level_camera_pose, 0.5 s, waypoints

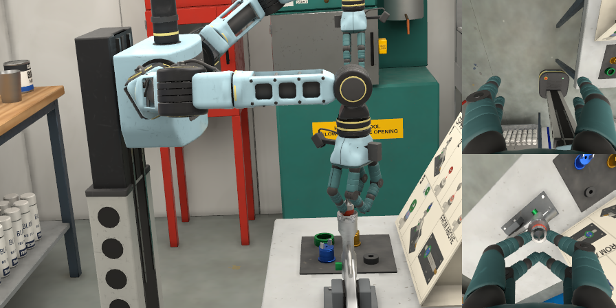R 191 490 1313, 0 100 0, 69 0 72, 17, tips 17 -17 129, 19 17 130, -19 5 126, -19 -5 127. L 300 350 2009, 0 100 0, -17 0 -98, 112, tips 19 66 131, 19 -66 131, -19 -66 131, -19 66 131. Base. Camera 693, -2 28 96, 100 7 0
R548623578500600500569500572017t500500500i500500500m500500500r500500500 L575587752500600500483500402112t500500500i500500500m500500500r500500500 B500500500

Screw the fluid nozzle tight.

R547622578500600500584500555003t501521489i499466479m500478485r500522485
